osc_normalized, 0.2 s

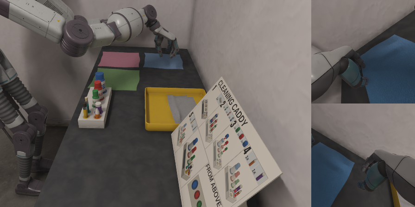R 857 153 112, 3 1 -100, 100 -3 3, 38, tips 22 29 153, 30 87 155, 6 87 155. L 857 422 45, -1 1 -100, -100 2 1, 37, tips 21 -29 153, 30 -86 155, 6 -87 155. Base. Camera 716 -1167 611, 6 84 -54, 100 -4 6

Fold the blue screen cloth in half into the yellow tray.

[-0.008, 0.136, -0.150, -0.010, 0.020, 0.000, 0.37, 0.000, 0.000, 0.000, 0.000, 0.000, 0.000, 0.000, 0.000, 0.000, -0.001, -0.004, -0.029, 0.000, 0.000, 0.000, 0.37, 0.000, 0.000, 0.000, 0.000, 0.000, 0.000, 0.000, 0.000, 0.000, 0.000, 0.000, 0.000]
